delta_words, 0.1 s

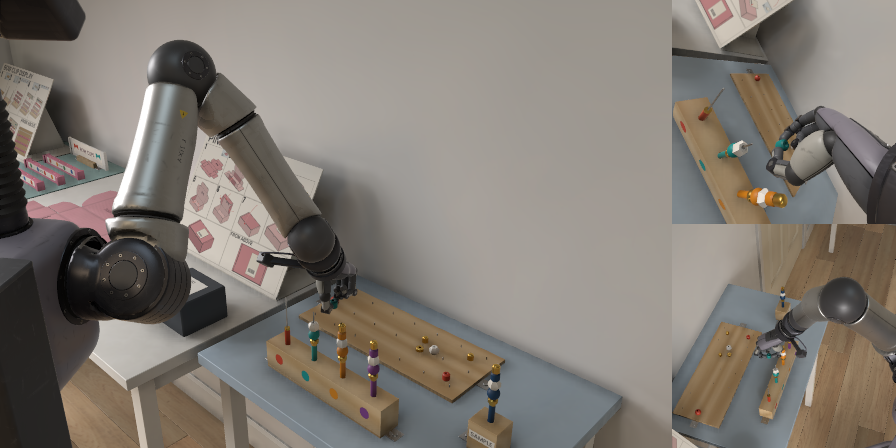R -10 616 1010, 1 100 0, 43 0 90, 4, tips 14 25 91, 15 48 92, 5 36 60, -8 34 53. Base. Camera 764, -1 41 91, 100 1 0

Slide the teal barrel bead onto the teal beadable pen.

R left 31 up 12 near 5 ccw 3 close 3t500502499i500499499m500500500r500500500 B500500500
